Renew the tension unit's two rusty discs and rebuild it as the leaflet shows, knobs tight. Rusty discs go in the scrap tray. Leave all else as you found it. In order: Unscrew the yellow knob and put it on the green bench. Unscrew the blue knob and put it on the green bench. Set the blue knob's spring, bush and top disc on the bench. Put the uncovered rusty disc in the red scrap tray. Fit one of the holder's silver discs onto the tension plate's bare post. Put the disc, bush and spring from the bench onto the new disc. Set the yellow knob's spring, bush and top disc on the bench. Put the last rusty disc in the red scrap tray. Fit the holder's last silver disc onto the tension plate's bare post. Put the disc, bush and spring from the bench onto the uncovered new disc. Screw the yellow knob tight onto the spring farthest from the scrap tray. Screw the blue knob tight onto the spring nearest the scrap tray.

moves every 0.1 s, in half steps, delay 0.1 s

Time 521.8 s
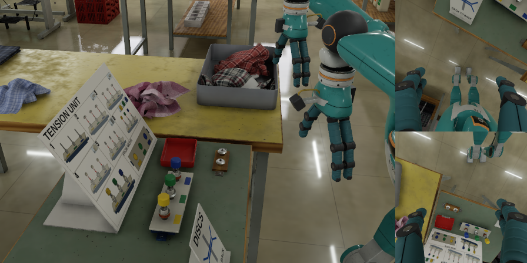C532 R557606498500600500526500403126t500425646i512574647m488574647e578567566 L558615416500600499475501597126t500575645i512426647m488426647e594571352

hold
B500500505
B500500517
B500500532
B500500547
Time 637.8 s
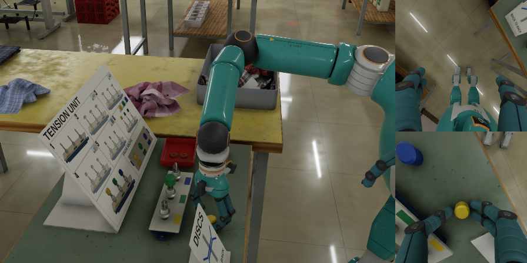C532 R506679439500600500575500434033t500476645i512525647m488525647e526596506 L584615378500600500437501578126t500575645i512426647m488426647e643571334

hold
Rt500498500
hold
Rt500504501i500494500m500495500
Rt500504500
Rt500505500i500494500m500494500
Rt500506500i500494500m500494500
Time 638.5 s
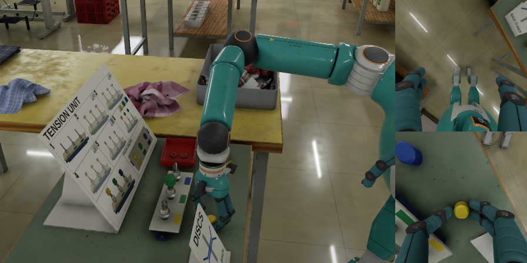C532 R506679439500600500575500434027t500477646i512521647m488522647e526596506 L584615378500600500437501578126t500575645i512426647m488426647e643571334

Rm500495500
Rt500503499i500497499m500497499
Rt500509496i500493497m500493497
Rt500514493i500489495m500489495
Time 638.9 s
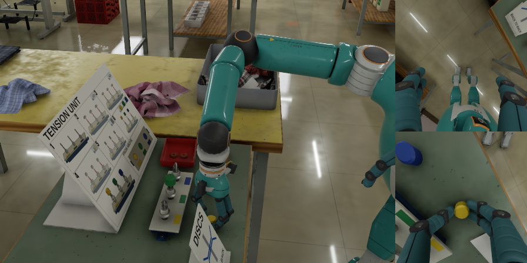C532 R506679439500600500575500434021t500480646i512518647m488519647e526596506 L584615378500600500437501578126t500575645i512426647m488426647e643571334

Rt500515494i500489496m500489496
Ri500489496
hold
hold
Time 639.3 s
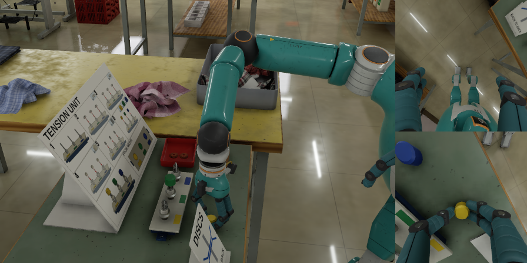C532 R506679439500600500575500434019t500481645i512517646m488517646e526596506 L584615378500600500437501578126t500575645i512426647m488426647e643571334

R500486500
R500466500500498500500
R498438499500494500500
R494416501500492500500
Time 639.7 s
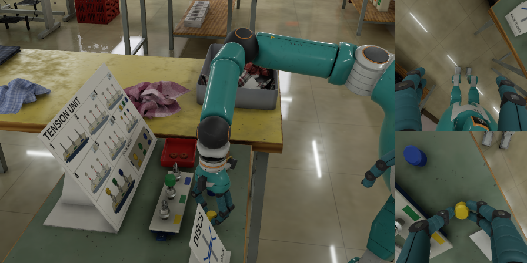C532 R506672439500600500577500436019t500481645i512517646m488517646e527593507 L584615378501600500437501578126t500575645i512426647m488426647e643571334

R482404497500486500500e508462503
R466406496500482500500
R440424492501482498500
R419446490501482498500
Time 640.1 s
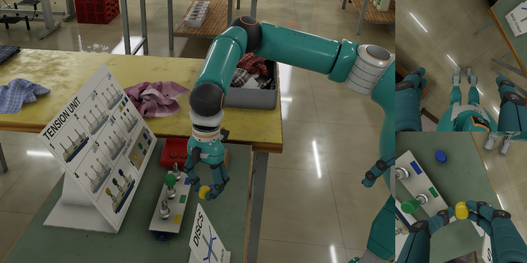C532 R499652439500600500584500446019t500481645i512517646m488517646e528587506 L584615378500600499437501578126t500575645i512426647m488426647e643571334

R410470489500482500500
R412488490502482501500
R431498494502486501500
R456500497501490503500
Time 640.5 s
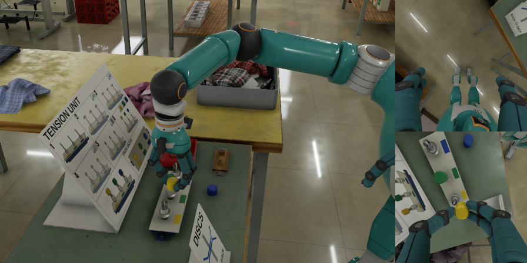C532 R481648437501600500590499457019t500481645i512517646m488517646e526589495 L584615378501600499437501578126t500575645i512426647m488426647e643571334

R480500498
hold
hold
hold
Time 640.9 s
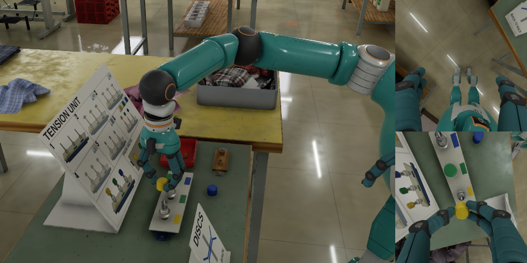C532 R478648436500600500591500459019t500481645i512517646m488517646e526590493 L584615378500600499437501578126t500575645i512426647m488426647e643571334

hold
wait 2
R499510502
R501520503
R501534506e498506503
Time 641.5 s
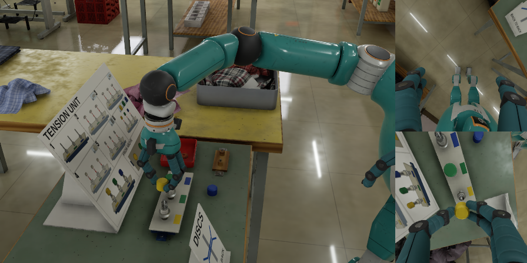C532 R478649437500600500591500459019t500481645i512517646m488517646e526590494 L584615378500600500437501578126t500575645i512426647m488426647e643571334

R501542506
R501534503
R500524500
R501516498
